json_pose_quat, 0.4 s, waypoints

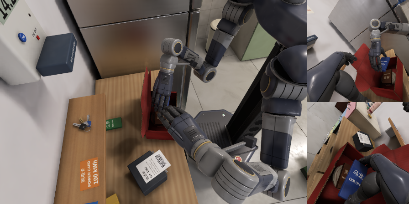R 431 68 118, 16 1 -99, 23 97 5, 96, tips 15 -14 122, 21 109 123, 4 107 125, -12 107 122, -28 102 104. L 401 284 268, 23 -45 -86, -39 77 -50, 96, tips 16 16 121, 21 -109 122, 4 -110 123, -13 -110 120, -28 -108 100. Base. Camera 460 536 768, 3 -58 -81, -100 5 -7
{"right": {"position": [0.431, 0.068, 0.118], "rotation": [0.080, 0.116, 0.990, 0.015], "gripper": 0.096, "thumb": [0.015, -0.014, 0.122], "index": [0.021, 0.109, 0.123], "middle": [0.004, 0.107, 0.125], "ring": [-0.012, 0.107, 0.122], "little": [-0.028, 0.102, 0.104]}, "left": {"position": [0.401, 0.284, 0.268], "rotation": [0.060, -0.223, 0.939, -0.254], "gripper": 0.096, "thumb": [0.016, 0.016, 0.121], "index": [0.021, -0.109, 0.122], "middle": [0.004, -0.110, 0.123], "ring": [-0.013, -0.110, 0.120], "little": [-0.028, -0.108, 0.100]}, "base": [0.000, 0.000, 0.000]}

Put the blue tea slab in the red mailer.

{"right": {"position": [0.441, 0.095, 0.113], "rotation": [0.069, 0.073, 0.995, 0.004], "gripper": 0.092, "thumb": [0.015, 0.019, 0.128], "index": [0.021, 0.092, 0.128], "middle": [0.004, 0.098, 0.126], "ring": [-0.013, 0.102, 0.123]}, "left": {"position": [0.401, 0.284, 0.267], "index": [0.021, -0.110, 0.122]}, "base": [0.000, 0.001, 0.000]}
